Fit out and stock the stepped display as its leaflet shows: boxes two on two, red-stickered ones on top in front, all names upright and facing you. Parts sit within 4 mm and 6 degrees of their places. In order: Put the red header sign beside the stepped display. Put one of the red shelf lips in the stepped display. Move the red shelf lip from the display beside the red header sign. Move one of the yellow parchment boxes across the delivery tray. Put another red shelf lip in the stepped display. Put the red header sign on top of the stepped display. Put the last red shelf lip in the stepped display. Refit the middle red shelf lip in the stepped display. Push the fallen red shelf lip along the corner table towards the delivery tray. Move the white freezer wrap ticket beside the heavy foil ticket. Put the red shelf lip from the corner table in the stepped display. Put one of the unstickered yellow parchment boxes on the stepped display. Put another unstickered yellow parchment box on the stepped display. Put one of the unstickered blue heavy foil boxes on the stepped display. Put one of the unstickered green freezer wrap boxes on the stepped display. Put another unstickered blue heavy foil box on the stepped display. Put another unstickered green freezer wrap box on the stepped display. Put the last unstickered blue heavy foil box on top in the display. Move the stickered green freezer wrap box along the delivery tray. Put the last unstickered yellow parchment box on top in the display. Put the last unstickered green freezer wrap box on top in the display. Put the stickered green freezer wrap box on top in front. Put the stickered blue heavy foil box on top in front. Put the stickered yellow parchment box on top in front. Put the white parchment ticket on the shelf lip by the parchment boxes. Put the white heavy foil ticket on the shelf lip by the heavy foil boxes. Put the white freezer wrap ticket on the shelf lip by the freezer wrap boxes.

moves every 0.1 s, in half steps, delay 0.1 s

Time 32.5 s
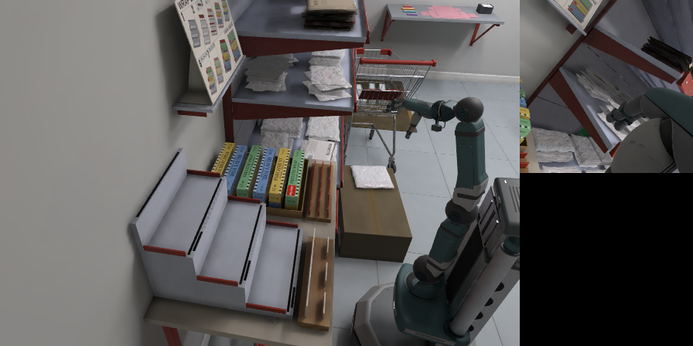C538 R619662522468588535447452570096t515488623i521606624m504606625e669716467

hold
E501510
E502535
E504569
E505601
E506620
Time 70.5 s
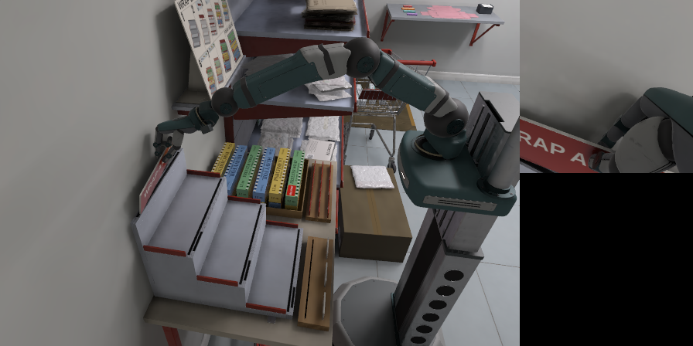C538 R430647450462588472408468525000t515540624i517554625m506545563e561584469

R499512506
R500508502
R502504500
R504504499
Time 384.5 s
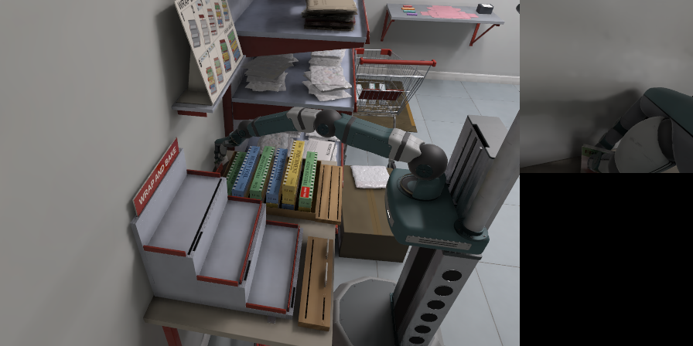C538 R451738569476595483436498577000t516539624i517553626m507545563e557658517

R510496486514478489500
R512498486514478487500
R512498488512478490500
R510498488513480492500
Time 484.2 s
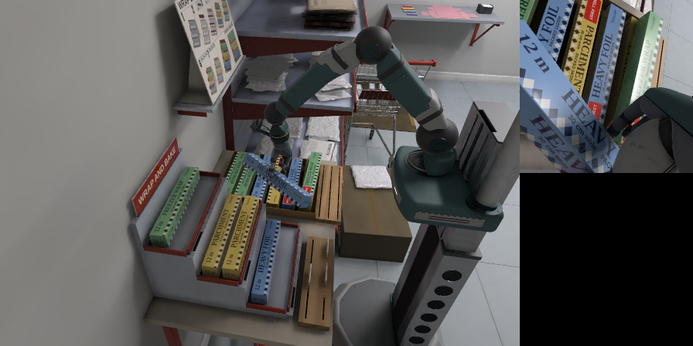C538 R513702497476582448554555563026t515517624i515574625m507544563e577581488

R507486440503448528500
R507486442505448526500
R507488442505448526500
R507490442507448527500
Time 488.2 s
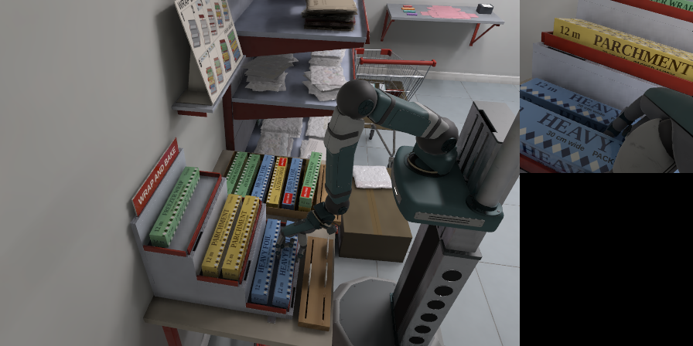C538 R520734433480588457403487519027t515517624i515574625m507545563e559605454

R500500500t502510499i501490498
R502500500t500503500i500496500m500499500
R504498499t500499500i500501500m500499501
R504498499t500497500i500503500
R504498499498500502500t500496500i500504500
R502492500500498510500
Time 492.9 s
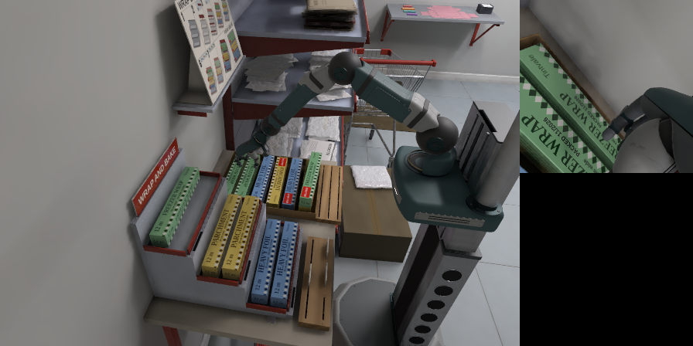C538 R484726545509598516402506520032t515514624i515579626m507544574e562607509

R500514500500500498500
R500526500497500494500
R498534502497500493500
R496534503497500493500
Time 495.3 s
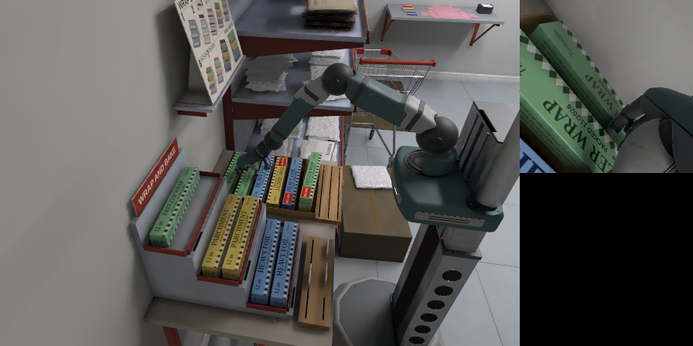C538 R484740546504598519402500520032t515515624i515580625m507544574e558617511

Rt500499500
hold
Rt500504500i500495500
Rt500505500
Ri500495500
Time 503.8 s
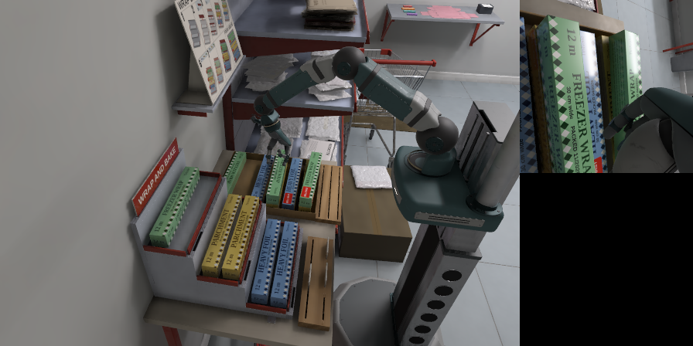C538 R515712533480588458593531521036t515512624i515581625m507544574e564606511

R506498511512544467500
R506502511512542467500
R506504509514540469500
R503510507512530475500
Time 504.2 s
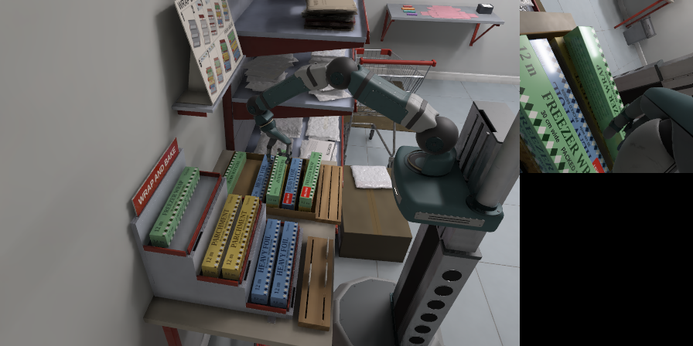C538 R516712536490595471599508492036t515512624i515581625m507544574e561615513

R501512506509520482500
R501508504504510491500
hold
R502500500500500500500
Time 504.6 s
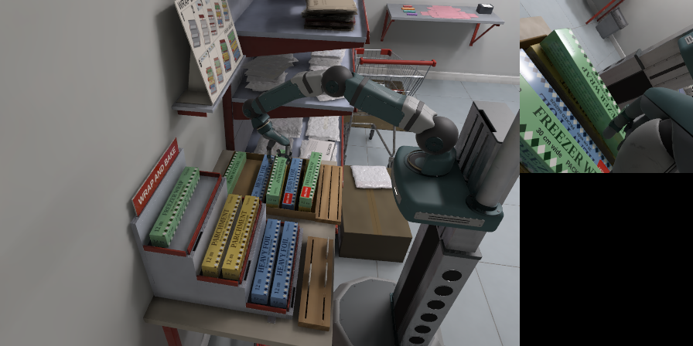C538 R517714537495597476598500483036t515512624i515581625m507544574e559620514

hold
hold
hold
R498520500
R498540500
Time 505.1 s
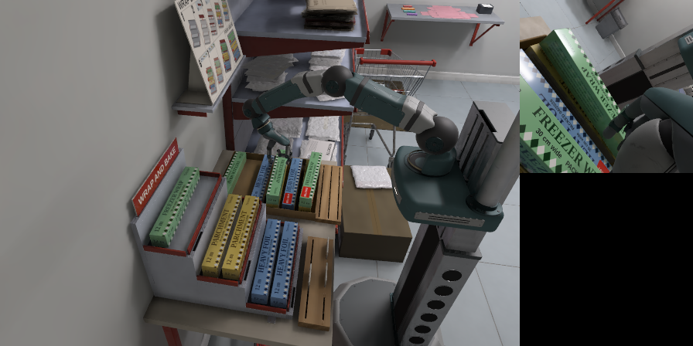C538 R517715537495597476599500483036t515512624i515581625m507544574e559621514

R498554500
R500554502
R500546502
R500534500
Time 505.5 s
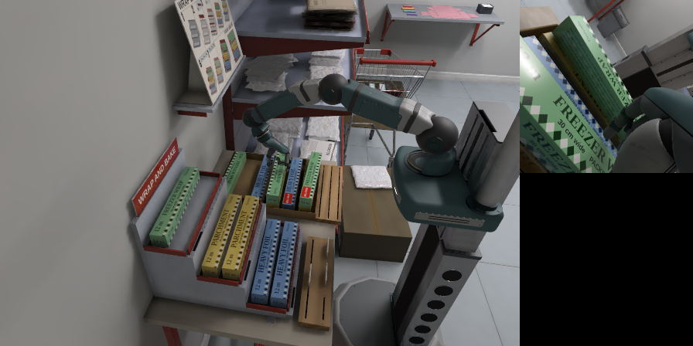C538 R516726537496597475599500483036t515512624i515581625m507544574e557628515

R500518500
R500506500
R500500500
hold
Rt500505500i500495500
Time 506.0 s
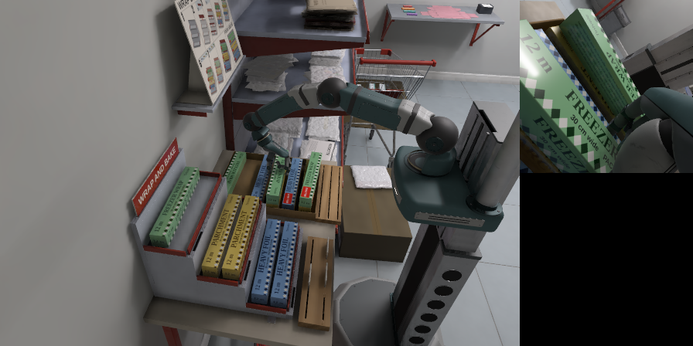C538 R516728537495597475599500483036t515512624i515581625m507544574e557630515

hold
Rt500505500i500495500
Rt500504500i500496500
Rt500499500i500496500
Rt500502500i500498500
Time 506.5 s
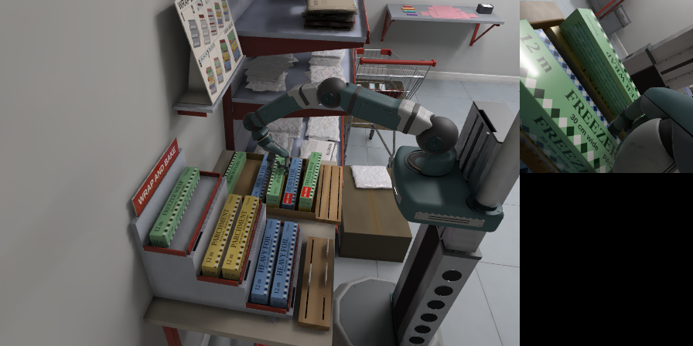C538 R516728537495597475599500483029t515516625i515575625m507544574e557630515

Rt501508499i501493499m500500498
Rt501513498i501489498m500500497
R500496500t501513498i502488498m500500497
R500476500t501514498i502486498m500500497
R497452496498496502500i501486498m500500497
R488428482496486511500m500500497
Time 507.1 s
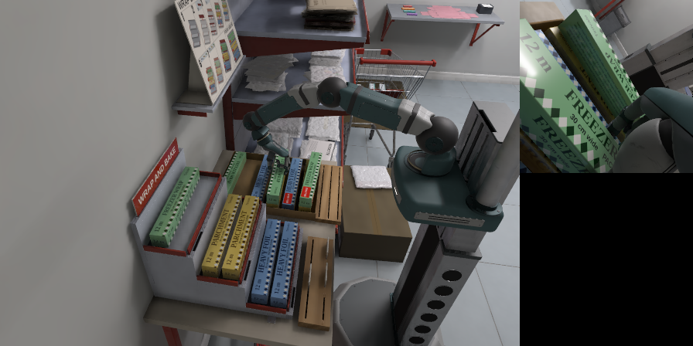C538 R516725537495597475599501483026t515518624i516574625m507544570e557626515

R480414467494474522500m500500497
R471416457493464528500
R468428449491458530500m500500497
R468440447492454532500
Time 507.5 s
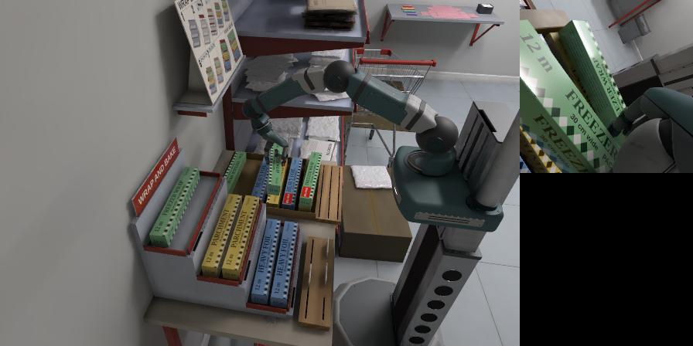C538 R511709530486594470599516503026t515518624i515574625m507544567e561608507

R468446447492452532500m500500497
R470450449493452530500
R470454449495452529500
R470456449495452527500
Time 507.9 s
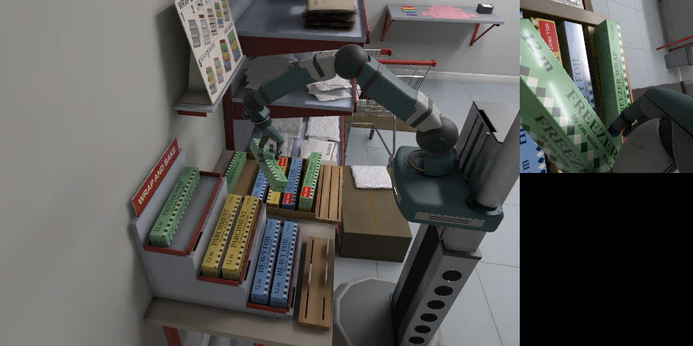C538 R504698518478588459586538534026t515518624i515574625m507544563e566595499

R470456449497452527500
R472456450499452527500
R472456448499450527500
R472458448501450526500
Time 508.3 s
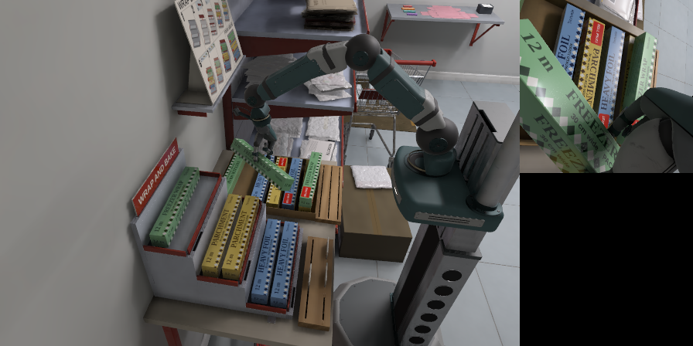C538 R498689507477583449560553559026t515518624i515574625m507544563e571587492

R472458448501450526500
R472458448502450524500
R472458448504448524500
R472458448504448524500
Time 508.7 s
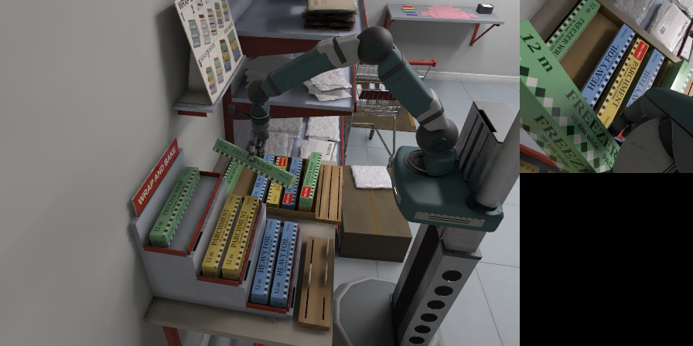C538 R492681495483580442525560576026t515518624i515574625m507544563e576581486

R472460448506450523500
R470458449508450523500
R468458447509450525500t499513497m500501499
R468458447511450524500
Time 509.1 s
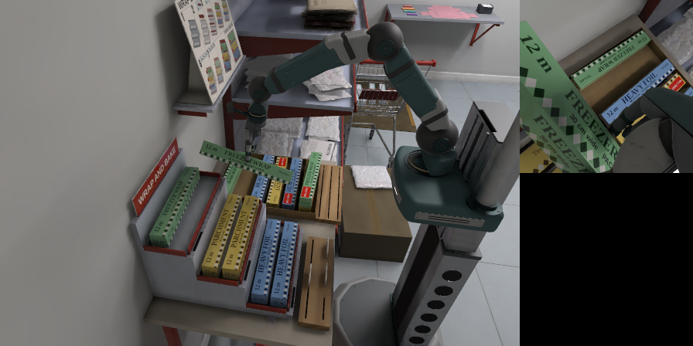C538 R486672485492581442485557581026t515518624i515574625m507544563e579578482

R468460447513450524500
R466460449513452524500
R464462450515452524500
R462464450517452523500t502513498
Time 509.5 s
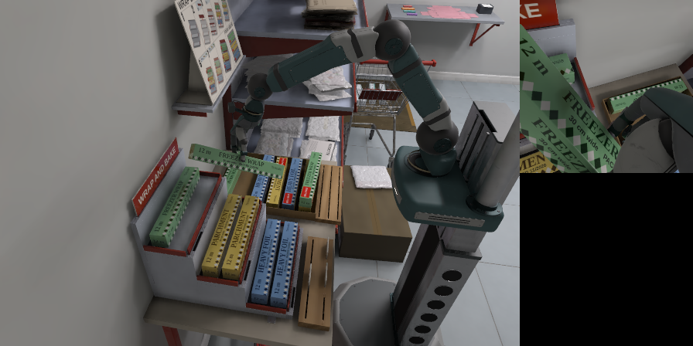C538 R479664474498585447448544573026t514518624i515574625m507545562e581576478

R460466451517452523500
R456468451519454525500
R454472452519456527500
R452474452522456528500
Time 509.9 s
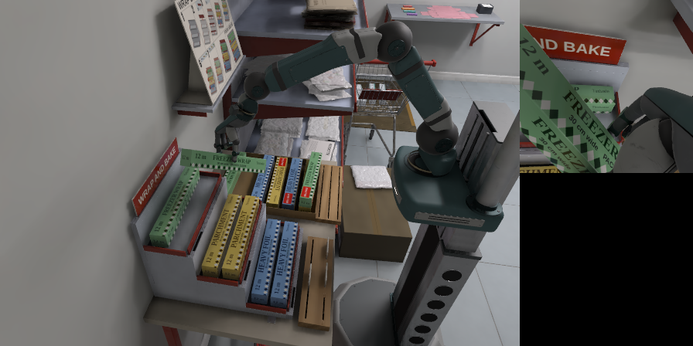C538 R471658465499591458420524554026t514518624i515574625m507545562e580577475

R451480454522458528500
R449488455524460528500
R451498458524464528500
R463514468519472523500
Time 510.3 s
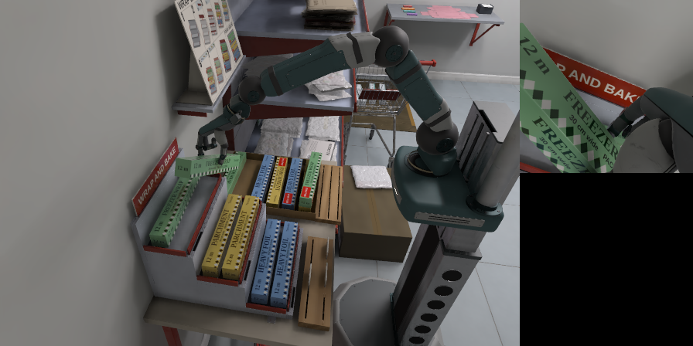C538 R460654457491596472404500529026t514518624i515574625m507545562e577580472

R478526480511482514500
R490522490505492507500
hold
hold
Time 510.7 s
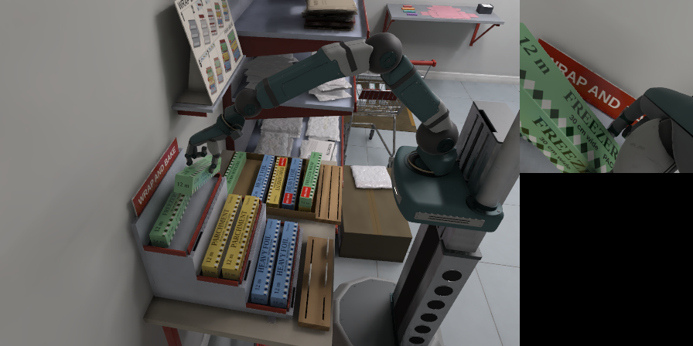C538 R455658453485597479402489517027t514518624i515574625m507545562e574582471

hold
R500518498
R497538496498500502500
R497548494
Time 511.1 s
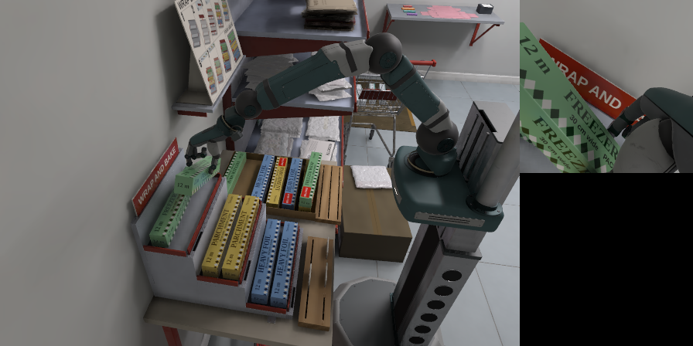C538 R455661453485597478402489517027t514518624i515574625m507545562e573583470

R497546494
R496546489498500500500
R492550479496500501500
R489554474496500501500
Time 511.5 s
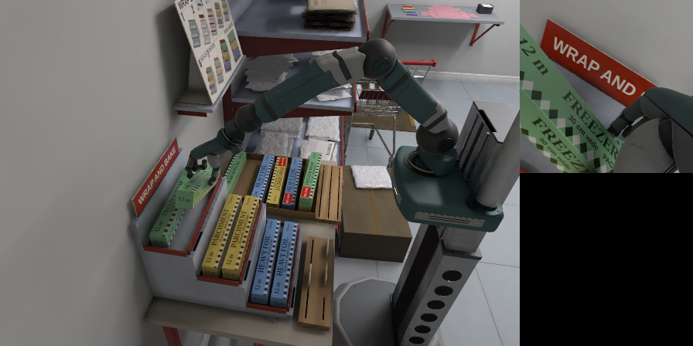C538 R454671451484596477402488518027t514518624i515574625m507545562e569587469

R489558476496500501500
R491554483
R494544489498500500500
R497526494
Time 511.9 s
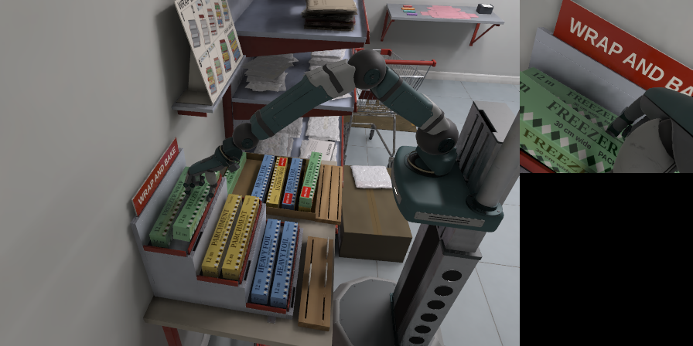C538 R452682446484596475402488518026t515518624i515574625m507545562e564593467

hold
hold
R504500499t501510499i501490498
R506500497t500503500i500496500
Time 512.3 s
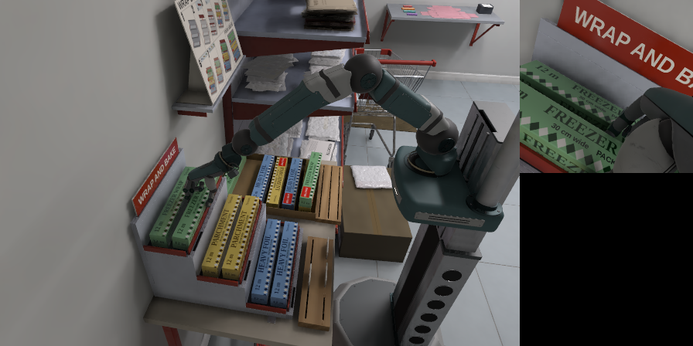C538 R451685446484596475402488518027t515518624i515574625m507545562e564593467

Rt500499500i500501500
R504498499t500496500i500502500
R504492499500500508500t500495500i500503500
R504484499497500519500t500497500
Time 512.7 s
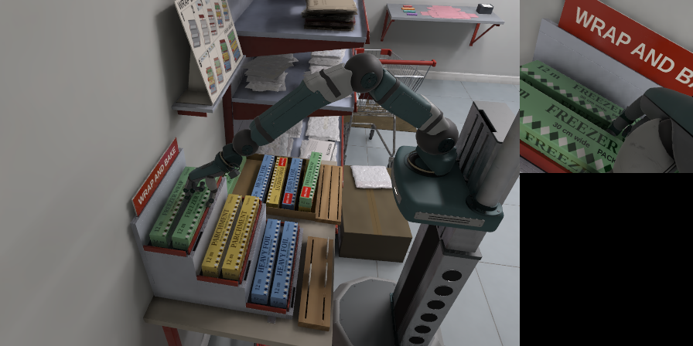C538 R452684446484595475402488518031t514516624i514578626m507545562e565593467

R504482499497498529500
R502488502498498533500i501500500
R494496503500498522500m500500501
R486500503m500499505
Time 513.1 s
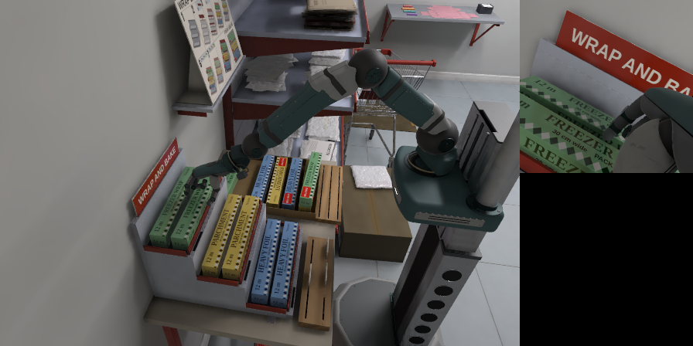C538 R452681446465590473406469517033t514514624i515580626m507545562e566590467

R486500503500500502500m500499506
R492500501t501500500m500500506
Rm500500505
hold
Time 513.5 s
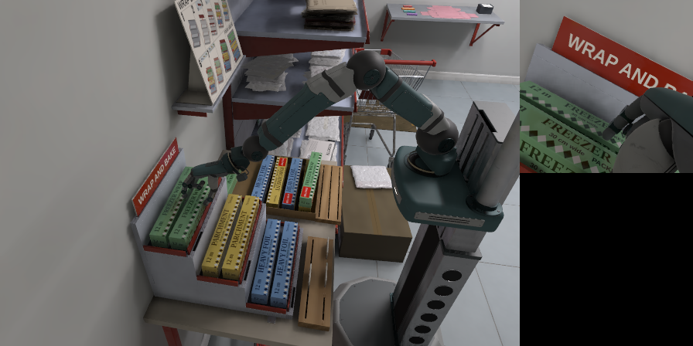C538 R450681446464590474407467517033t515513624i515580626m507544569e565592467

hold
R509480502t500499500i500501499m500500502
R518460509
R525452538504502499500i500501500m500500502
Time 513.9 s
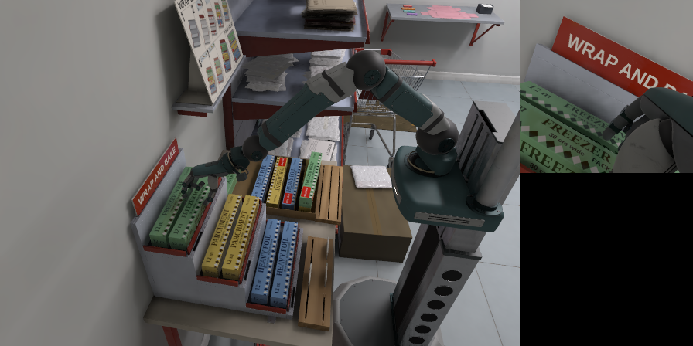C538 R450679446464589474407467517034t515513624i515580625m507544572e568589468

R531460569509504496500
R530478594513506495500
R528494605515506495500
R526508607517506493500
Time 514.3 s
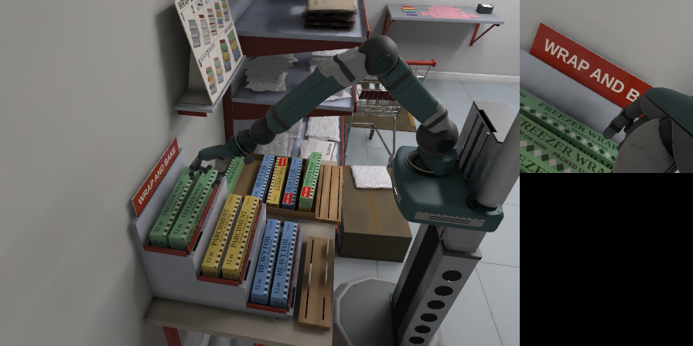C538 R457672461465592481407468518035t515513624i515581625m507544574e574582474

R528514607517506493500
R532520606515506491500
R534522606515506491500
R536528603514506489500
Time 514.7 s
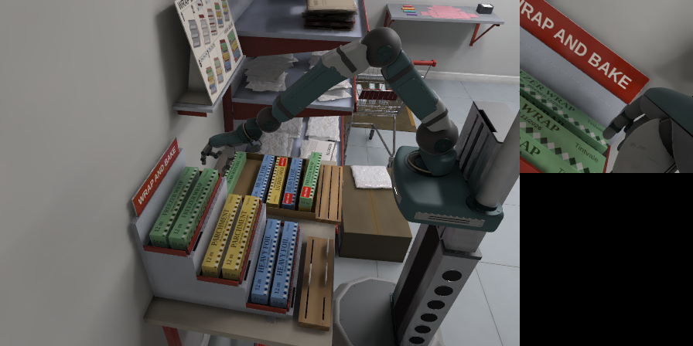C538 R463676483469595493406471518035t515513624i515581625m507544574e576580480

R539536600516504489500
R542540596514504487500
R544544593514504487500
R546548591514504487500
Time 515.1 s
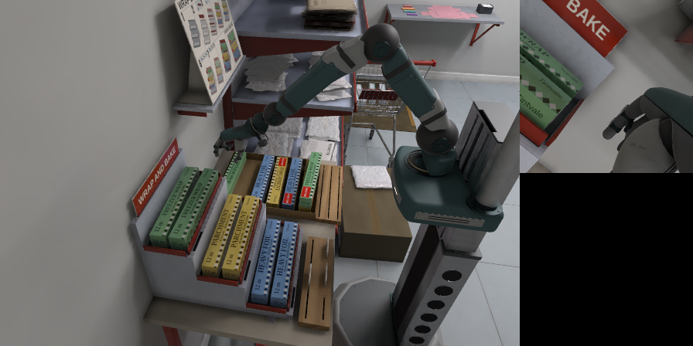C538 R471683503477597504405476519035t515513624i515581625m507544574e577581487

R547552587512504486500
R550556584512502486500
R552558580511502484500
R553562577509502484500
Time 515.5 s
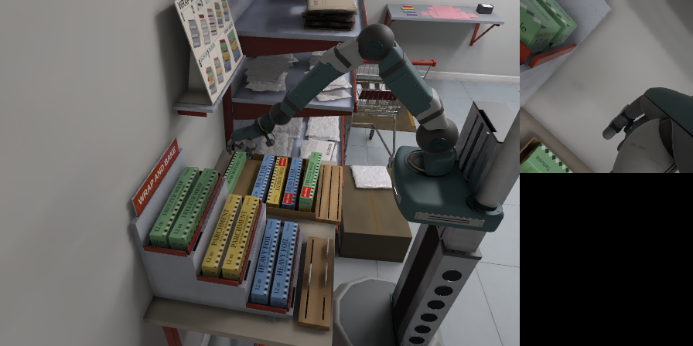C538 R482694520487598513403484519035t515513624i515581625m507544574e575584494

R554566573509502484500
R554570569509500484500
R553574563507500484500
R547580554506502487500
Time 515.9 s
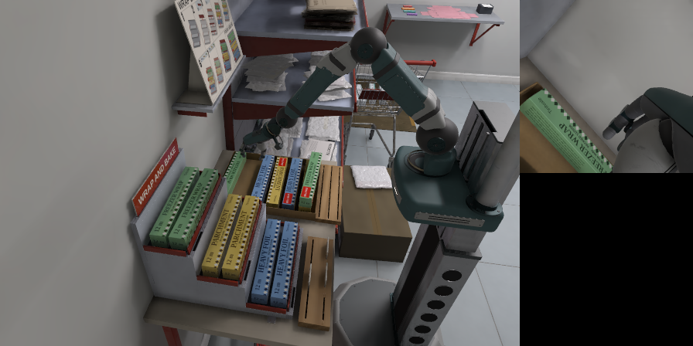C538 R493708535498598519402494519035t515513624i515581625m507544574e572589502

R539582544504500491500
R526570528503500493500
R513552516
R505528507
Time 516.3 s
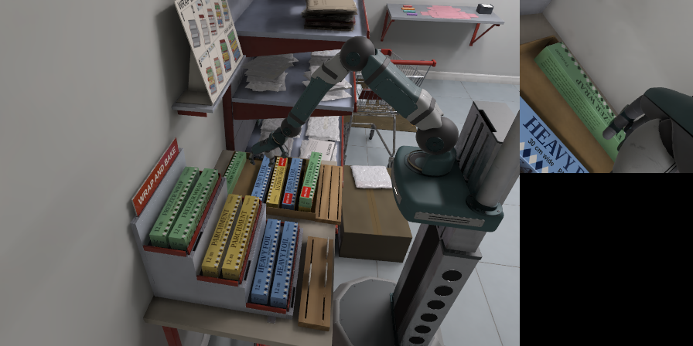C538 R500724542504598521402500519035t515513624i515581625m507544574e568598508

R502510502
hold
hold
R500516500
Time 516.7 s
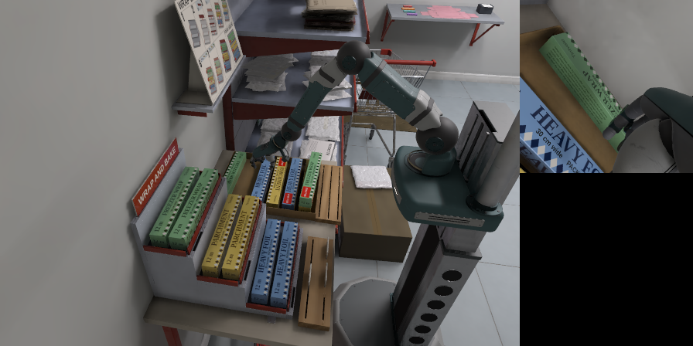C538 R500726543504598521402500519035t515513624i515581625m507544574e568599508

R500532500
R500542502
R500542500
R502536500
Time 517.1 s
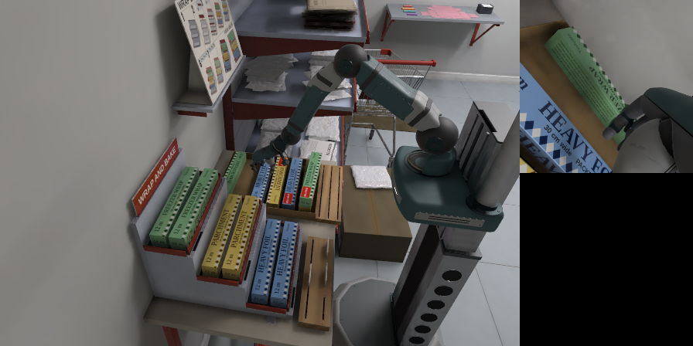C538 R500733543505598521402500519035t515513624i515581625m507544574e565604510

R500526500
R494514501
R490506502
R492510501
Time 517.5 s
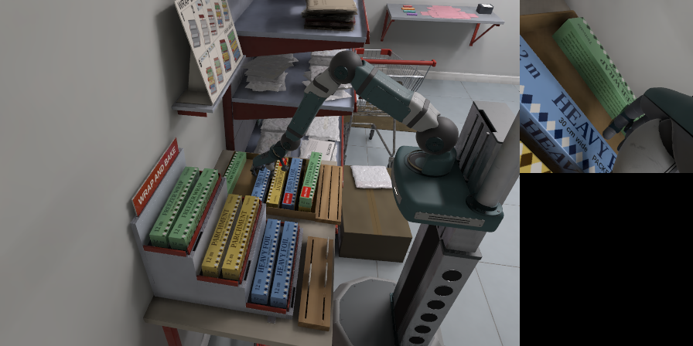C538 R500737543504598521402500519035t515512624i515581625m507544574e563607511

R498518500
R500514500t500502500
hold
Rt501502501
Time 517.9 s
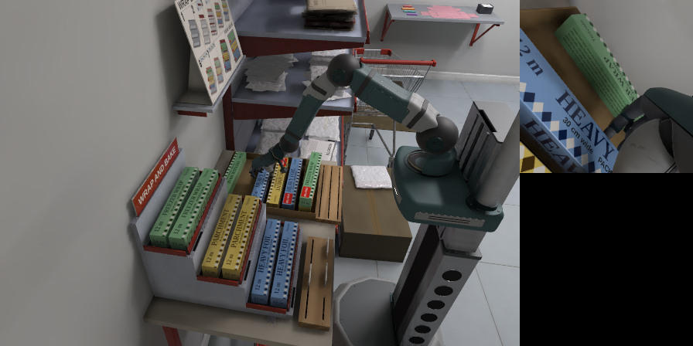C538 R499740543504598521402500519036t515511624i515581625m507544574e562609511

Rt501502501
Rt500501500i500495500
Rt500499500
Ri500495500
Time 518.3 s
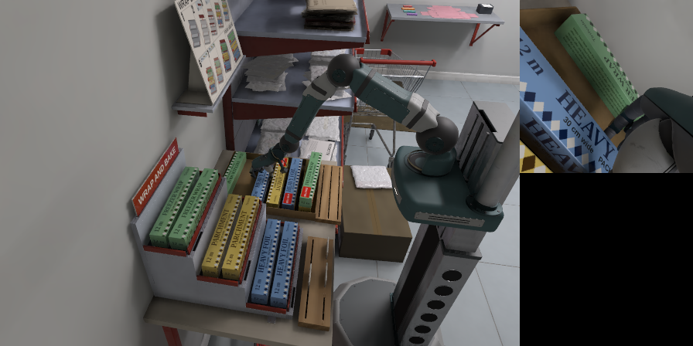C538 R499740543504598521402500519034t515511625i515577626m507544574e562609511

Ri500495500
Ri500494500
Ri500494500
Ri500494500
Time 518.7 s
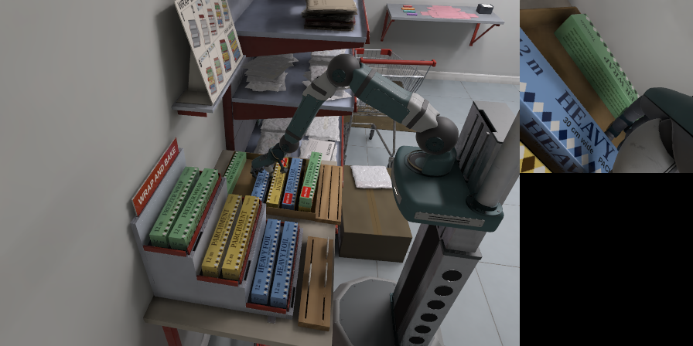C538 R499740543504598521402500519032t515511625i515571626m507544574e562609511

Rt500501500i500498500
Rt501506499i501494498
Rt501512499i502490498m500500497
R502496500t501514499i502487497
R500478500m500500497
R498452498t500515498i501485496m500500497
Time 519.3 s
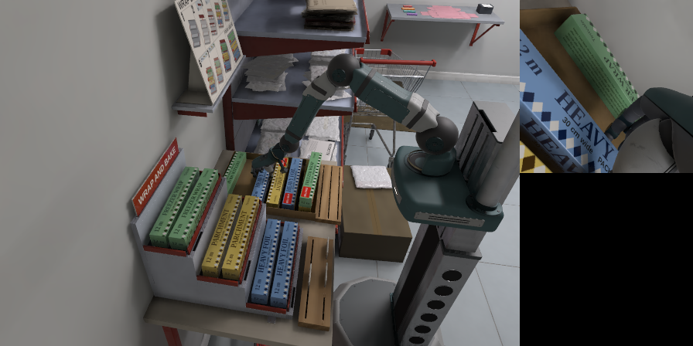C538 R499738543504598521402500519029t515513625i516569625m507544571e563608511

R491424494m500500497
R483404485498498498500m500500497
R471396477493498497500
R465398468491500496500t501514498m500500497
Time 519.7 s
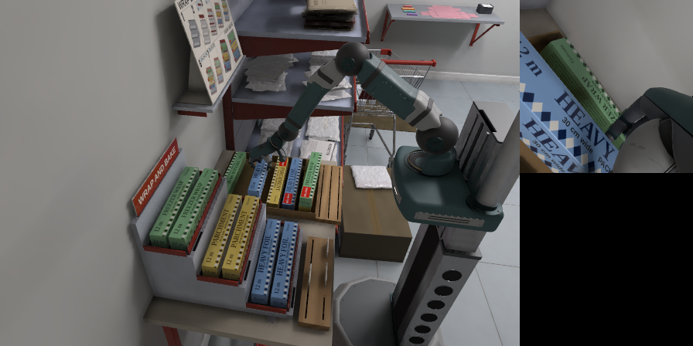C538 R496720540505598520402501519029t515513624i515569625m507544567e568596506

R465404454489500496500
R467410441487500496500m500500497
R476420427485504497500
R484430417483506497500
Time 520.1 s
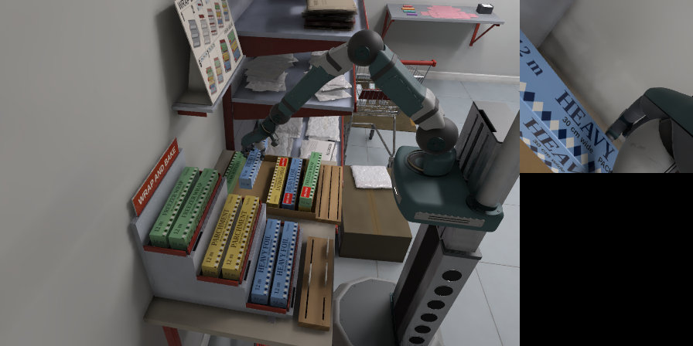C538 R489702529507599511402505519029t515513624i514569625m507544564e573586498

R495440407483506497500m500501499
R504450402483508497500
R513458398481510497500
R521466394481510497500
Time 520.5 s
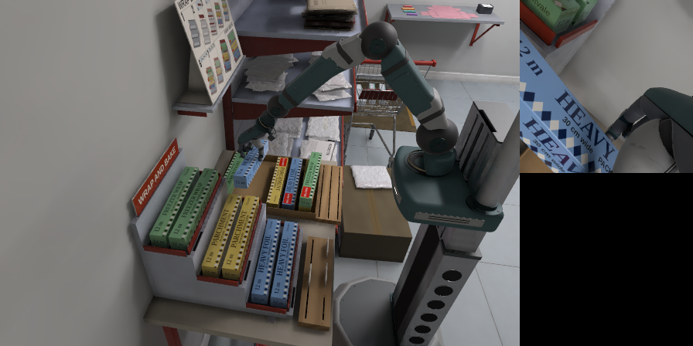C538 R490691509509600499403509524029t515513624i514569625m507545563e579579489

R524472392481510497500
R529478393481510497500
R531484392484510499500
R535488392484508501500
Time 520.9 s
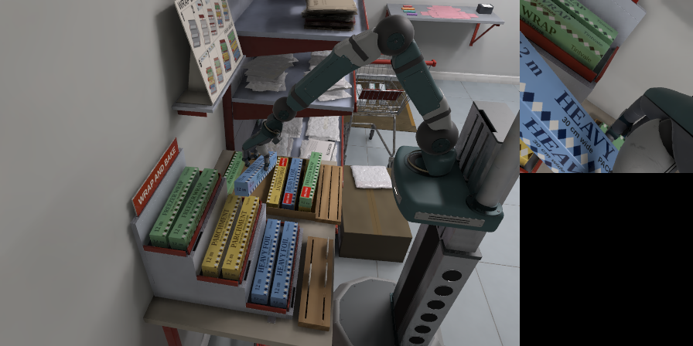C538 R496687487510598486405513529029t515513624i514569625m507545563e586574481

R535492392485504505500
R536496389487502507500
R534504390488496510500
R534512390488492514500
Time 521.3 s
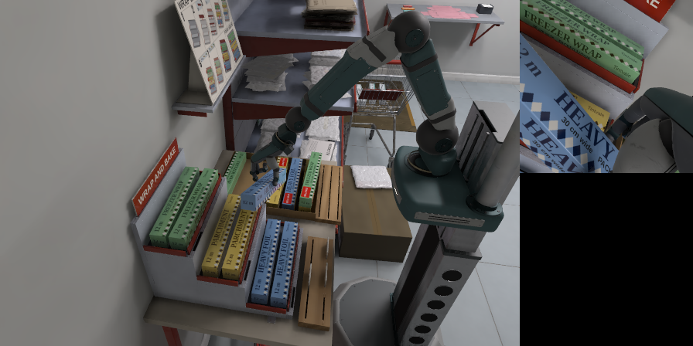C538 R503686465504597476405512529029t515513624i514569625m507545563e591570475

R531524394491486518500
R529534403493484518500
R519542429494488513500t500514498
R510542457498492509500
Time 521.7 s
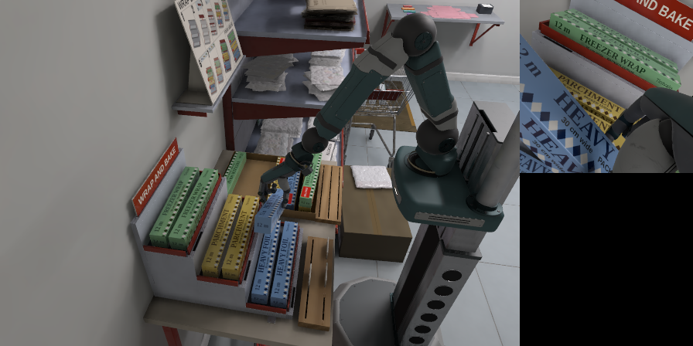C538 R508692447496596471402502520029t515513624i514569625m507545563e590571469

R505528481
hold
hold
hold
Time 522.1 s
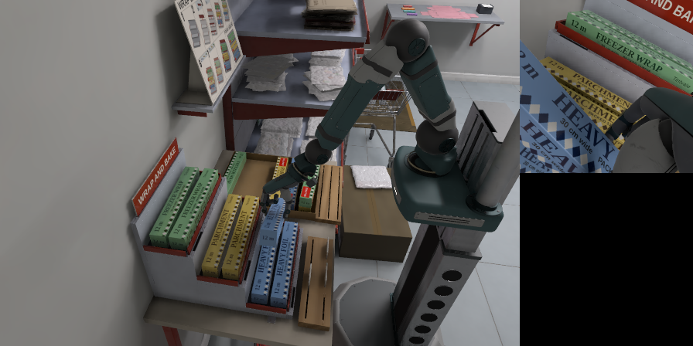C538 R509696444495596471402500518029t514513624i514569625m507545563e587573467

hold
hold
R495520495500498500500
R490540492
